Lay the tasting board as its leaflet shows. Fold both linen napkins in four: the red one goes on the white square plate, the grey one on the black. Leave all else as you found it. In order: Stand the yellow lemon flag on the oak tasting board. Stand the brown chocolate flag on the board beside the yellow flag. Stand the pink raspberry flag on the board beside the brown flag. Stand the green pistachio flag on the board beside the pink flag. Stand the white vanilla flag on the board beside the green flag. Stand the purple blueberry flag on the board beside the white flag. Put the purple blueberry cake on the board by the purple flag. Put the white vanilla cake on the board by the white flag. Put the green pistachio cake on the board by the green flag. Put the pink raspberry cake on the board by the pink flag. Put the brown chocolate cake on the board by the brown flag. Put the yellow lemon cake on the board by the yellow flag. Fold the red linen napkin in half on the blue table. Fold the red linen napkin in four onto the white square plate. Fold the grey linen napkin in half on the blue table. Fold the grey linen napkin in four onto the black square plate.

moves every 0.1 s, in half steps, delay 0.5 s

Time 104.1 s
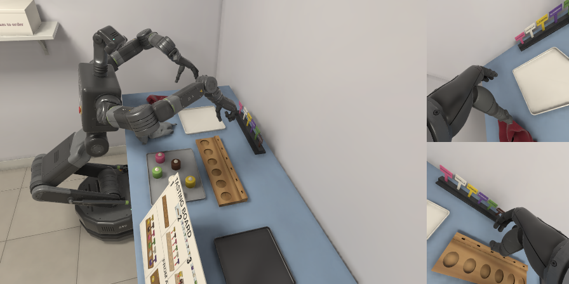C541 R526690509500600500597500524030t515524624i523570625m506569625r490541566l478539559e446652447 L475689594500600500408500460096t515512623i521394624m504394625r487393622l472396602e412658651

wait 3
R498496496
R498494488500502500500
R499492476500504498500
R498490466498506498500e486502488
R496488454498508496500e482500484
R497488446499512496500e477504479
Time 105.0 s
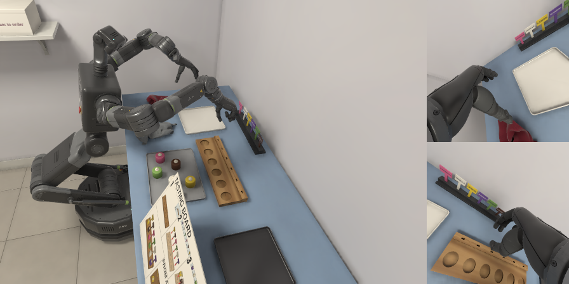C541 R526690508500600500597500524030t515524624i523570625m506569625r490541566l478539559e446652447 L475689594500600500408500460096t515512623i521394624m504394625r487393622l472396602e412658651

R496488436499512496500e474512473
R493492430500514498500e474516473
R492494424502514498500e472520469
R490498423502514498500e472524469
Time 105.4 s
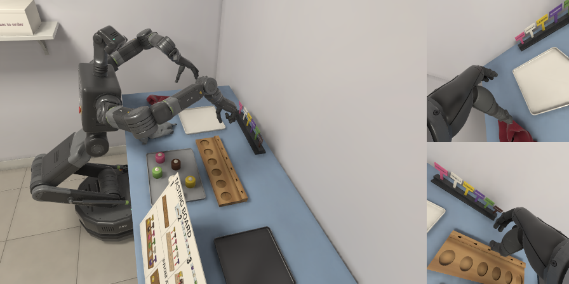C541 R526689504501600500598499522030t515524624i523570625m506569625r490541566l478539559e445653445 L475689594500600500408500460096t515512623i521394624m504394625r487393622l472396602e412658651

R486504425502514500500e472530469
R484512427502514502500e474536471
R485518431504514501500e476540473
R486524439504512503500e479544475
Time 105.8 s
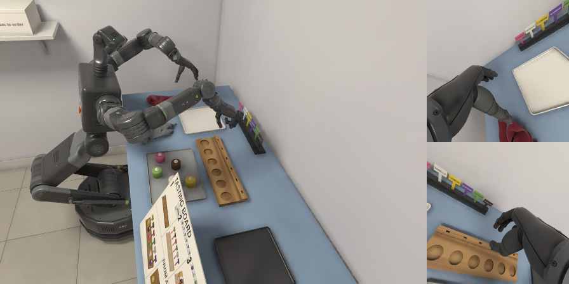C541 R526687491503600500599497513030t515524624i523570625m506569625r490541566l478539559e439655440 L475689594500600500408500460096t515512623i521394624m504394625r487393622l472396602e412658651

R485528449506508503500e483546478
R487534459506506503500e492550483
R491538475507504505500
R494538489505502505500
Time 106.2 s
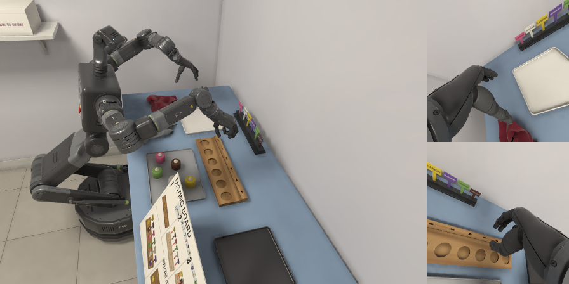C541 R524689475503600502600497503030t515524624i523570625m506569625r490541566l478539559e433662433 L475689594500600500408500460096t515512623i521394624m504394625r487393622l472396602e412658651

R498538502505498505500e512556498
R500534516504496503500e518550502
R503530526504492503500e523548509
R507524537502490504500e532546512
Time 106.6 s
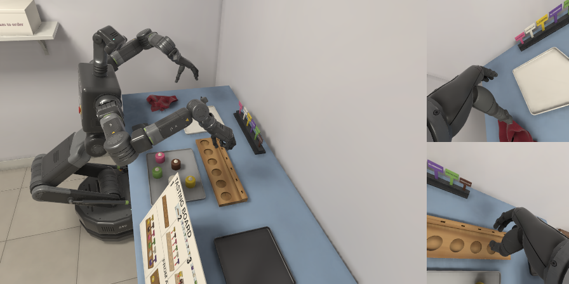C541 R522695464502600507600499496030t515524624i523570625m506569625r490541566l478539559e429672428 L475689594500600500408500460096t515512623i521394624m504394625r487393622l472396602e412658651

R510518545500490502500e537538519
R511508553498488500500e539530523
R509504555498486500500e540524525
R511496557496486499500e540516527
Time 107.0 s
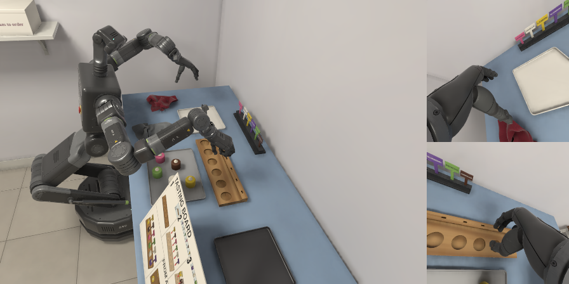C541 R522703464498599511600502497030t515524624i523570625m506569625r490541566l478539559e432683428 L475689594500600500408500460096t515512623i521394624m504394625r487393622l472396602e412658651

R511490555496486497500e538510527
R509486555496486497500e538502527
R507484552494488497500e534498526
R506480548493490495500e529498524
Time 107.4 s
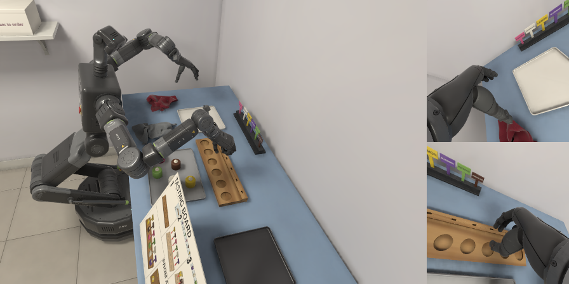C541 R524708472495599511600504504030t515524624i523570625m506569625r490541566l478539559e439691432 L475689594500600500408500460096t515512623i521394624m504394625r487393622l472396602e412658651

R503478542493490495500e525492521
R501482536494492497500e523492519
R502482530496494497500e518490516
R501484524496494497500
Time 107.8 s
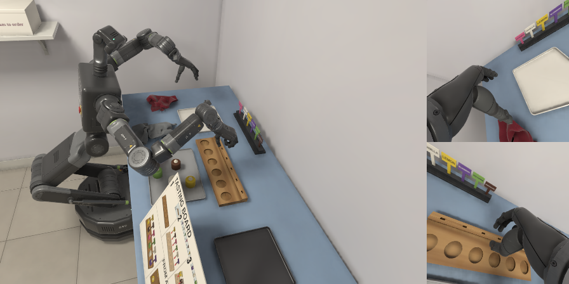C541 R527707484496600508599503515030t515524624i523570625m506569625r490541566l478539559e446693437 L475689594500600500408500460096t515512623i521394624m504394625r487393622l472396602e412658651

R500486516
R497490510498498498500
hold
hold
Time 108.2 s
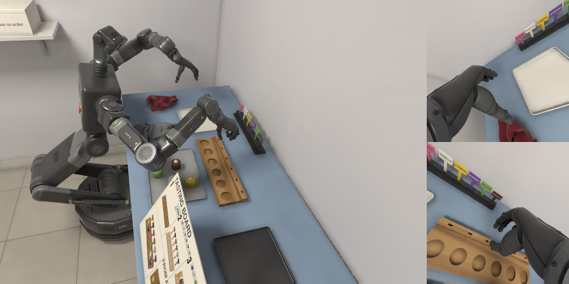C541 R528703492498600503598501521030t515524624i523570625m506569625r490541566l478539559e452692442 L475689594500600500408500460096t515512623i521394624m504394625r487393622l472396602e412658651

hold
R507498519
R517498540
R528500557
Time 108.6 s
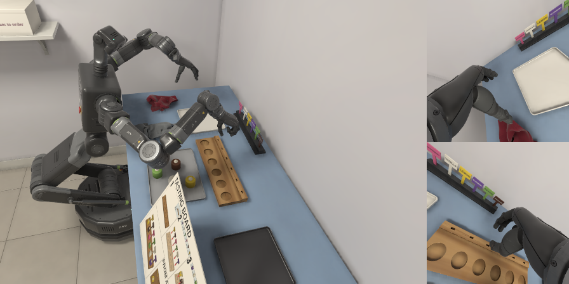C541 R529701496500600500597500524030t515524624i523570625m506569625r490541566l478539559e454691444 L475689594500600500408500460096t515512623i521394624m504394625r487393622l472396602e412658651

R530500563
R533500568
R536498572
R539500580e541490567
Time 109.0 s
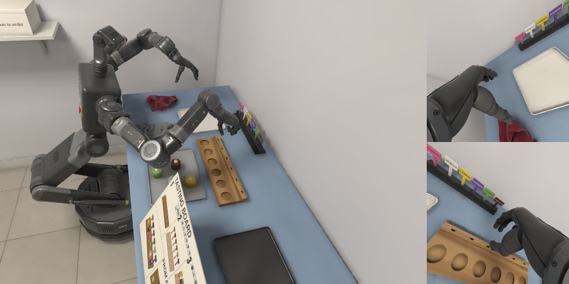C541 R530701498500600500597500524030t515524624i523570625m506569625r490541566l478539559e455691445 L475689594500600500408500460096t515512623i521394624m504394625r487393622l472396602e412658651

R541500581e538488572
R541498583
R541500583
R541500581
